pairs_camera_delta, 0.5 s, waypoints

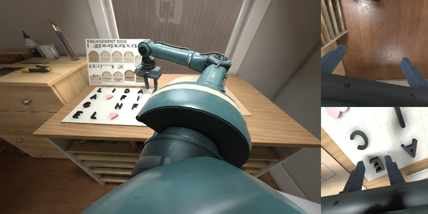R -51 -113 621, 5 71 70, -94 -20 27, 41. L -386 139 -70, 0 76 64, -31 61 -73, 110. Base. Head -72 40. Camera 1197, 0 -76 -64

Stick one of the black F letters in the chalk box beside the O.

R: position x=-140 y=+27 z=-16 rotation rx=-4.5 ry=-11.8 rz=-8.6 | L: position x=+0 y=+0 z=+0 | base forward=+0 left=+0 turn_left=+0.0
